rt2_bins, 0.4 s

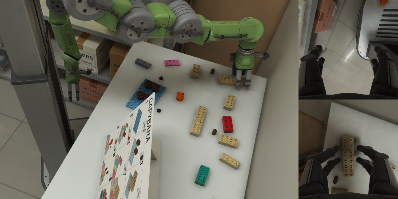R 669 -74 833, 13 -4 -99, -22 -98 1, 43, tips 18 -29 147, 18 30 147, -18 29 146, -18 -29 146. L -25 261 485, -8 13 -99, -1 -99 -13, 126, tips 18 74 147, 18 -74 147, -18 -74 147, -18 74 147. Base. Camera 85 -873 1815, 16 59 -79, 98 -18 6

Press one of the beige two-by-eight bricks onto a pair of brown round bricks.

0 127 128 127 128 128 128 169 128 128 128 128 128 128 128 121 128 128 136 128 128 128 128 128 128 128 0 128 128 128 128 128 128 128 128 128 128 128 128 128 128 128
